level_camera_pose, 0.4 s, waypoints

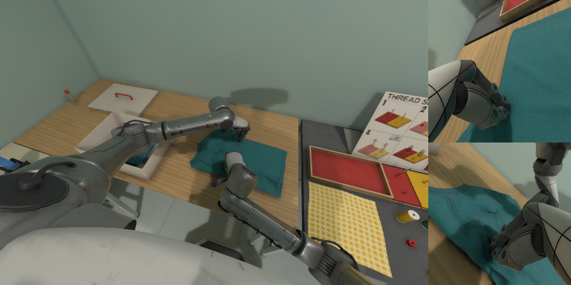R 65 636 350, 0 98 18, -3 -18 98, 0, tips 18 48 133, 27 55 136, 6 51 135, -11 51 131. L 126 638 520, -1 100 0, -98 -1 -21, 0, tips 18 -46 133, 26 -53 136, 6 -51 135, -11 -52 132. Base. Head 18 52. Camera 655, 0 79 61, 100 0 0
R516659338500598518497482598000t500500500i500500500m500500500r500500500 L532660380499600500402499479000t500500500i500500500m500500500r500500500 B500500500 E500500

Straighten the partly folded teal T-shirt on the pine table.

R516659336500598518497482598000t502510496i497490496m500497498 L531660380499600500402499479000t501487496i498508497m500502499
